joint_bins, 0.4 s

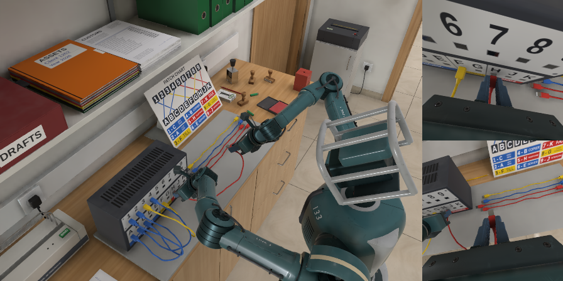R joints 131 54 -121 129 -113 73 88, 476 -229 212, 66 -12 -74, -17 -98 0, 14. L joints 102 3 -118 74 -112 51 77, 624 -38 84, 63 -9 -77, -16 -99 -1, 14. Torso joints 402. Base. Camera 136 736 1150, 31 -68 -66, -91 -41 0

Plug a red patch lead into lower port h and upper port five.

128 128 128 127 128 128 128 0 124 124 129 116 132 126 119 0 128 128 128 128
